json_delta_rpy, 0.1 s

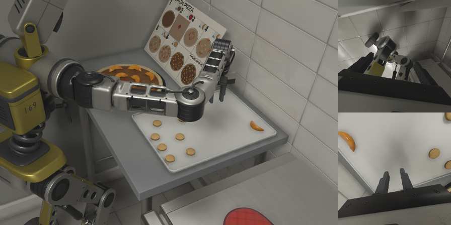R 446 -468 933, 1 -3 -100, -73 68 -2, 30. L 212 164 682, -6 -23 -97, 59 -79 16, 110. Base. Camera -603 -869 1722, 68 39 -62, 52 -85 4

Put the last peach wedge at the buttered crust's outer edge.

{"right": {"position": {"x": 1.4, "y": -27.4, "z": -0.1}, "rotation": {"roll": 0.6, "pitch": 0.3, "yaw": 3.4}}}
